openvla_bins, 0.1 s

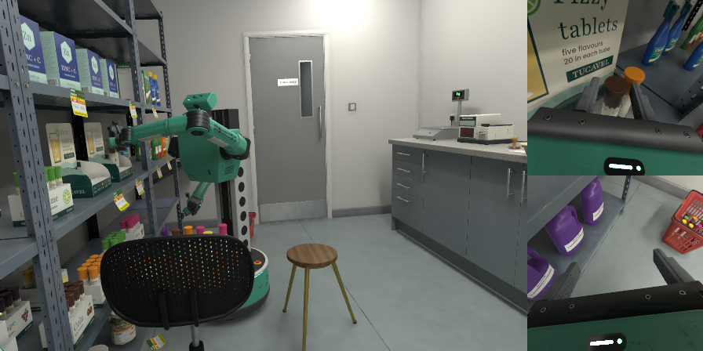R -522 271 2373, -31 45 84, 75 -42 51, 110. L -790 -147 1746, -70 19 69, 67 -15 73, 46. Base. Camera 1170, -5 -98 -17

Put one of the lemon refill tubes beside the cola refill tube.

128 128 128 128 128 128 255 134 124 125 128 128 128 107 128 128 128
